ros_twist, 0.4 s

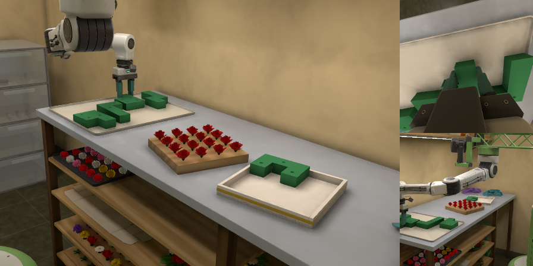R 728 444 39, 0 0 -100, 100 0 0, 44. Base. Camera -220 -1026 484, 65 68 -33, 73 -68 4

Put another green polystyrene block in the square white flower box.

twist: {linear: {x: -0.001, y: -0.001, z: 0.009}, angular: {x: 0.00, y: 0.00, z: 0.00}}
gripper: {position: 0.040}
cmd_vel: {linear: {x: 0.000, y: 0.000}, angular: {z: 0.000}}
